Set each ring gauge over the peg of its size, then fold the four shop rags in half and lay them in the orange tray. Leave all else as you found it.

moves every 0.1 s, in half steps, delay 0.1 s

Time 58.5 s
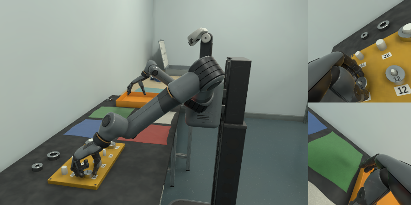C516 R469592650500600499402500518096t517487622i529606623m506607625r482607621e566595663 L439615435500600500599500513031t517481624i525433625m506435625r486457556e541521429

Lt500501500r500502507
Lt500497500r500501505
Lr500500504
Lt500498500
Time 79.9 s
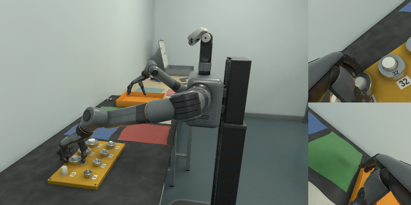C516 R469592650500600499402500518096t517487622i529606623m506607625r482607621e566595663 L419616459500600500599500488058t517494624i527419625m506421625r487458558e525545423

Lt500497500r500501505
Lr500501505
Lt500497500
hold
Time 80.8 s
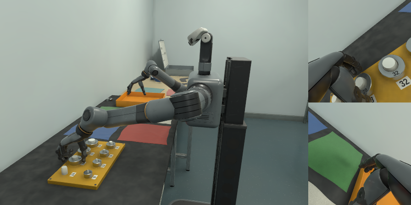C516 R469592650500600499402500518096t517487622i529606623m506607625r482607621e566595663 L419614459500600500599500488064t517493624i527413625m506413625r487460567e525545423

L509428487t500502500
L521436469500492500500t500501500m500499500
L530452452500482500500t500501500i500499500
L537466440500478500500
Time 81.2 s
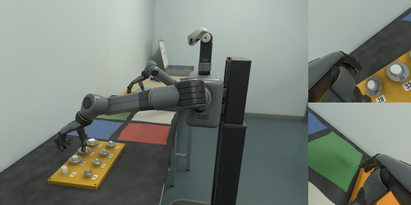C516 R469592650500600499402500518096t517487622i529606623m506607625r482607621e566595663 L421601456500600500600500490066t517494624i527413625m506412625r487460567e530534425

L541474437502478499500t500501500m500499500e544436525
L539478439501480498500e540450524
L534480443499482498500
L527486455499486498500
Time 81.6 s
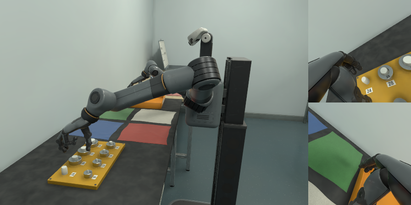C516 R469592650500600499402500518096t517487622i529606623m506607625r482607621e566595663 L431594441500600500600500508067t517495624i527412625m506411625r487460567e541517432

L517488470500492500500
L508494485500496500500
L503500495
hold
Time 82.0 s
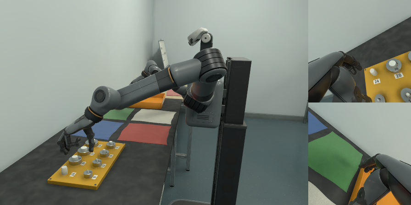C516 R469592650500600499402500518096t517487622i529606623m506607625r482607621e566595663 L434592436500600501599500514067t517495624i527412625m506411625r487460567e544515433

hold
hold
B500500496
B500500489
B500500480
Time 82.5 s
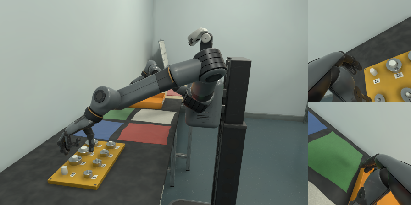C516 R469592650500600499402500518096t517487622i529606623m506607625r482607621e566595663 L434592436500600501599500514067t517495624i527412625m506411625r487460567e543515433

B500500472
R501500504 L499498502 B500500466
L499498502 B500500459
B500500452
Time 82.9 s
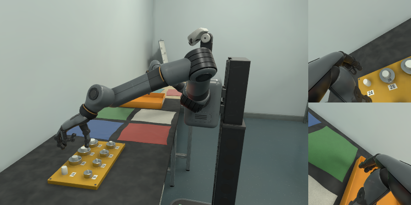C516 R478592658500600500403500525096t517487622i529606623m506607625r482607621e575595664 L426592447500600501600500506067t517495624i527412625m506411625r487460567e535515436

R502500499 L501500502 B500500446
B500500441
L501500502 B500500436
B500500431
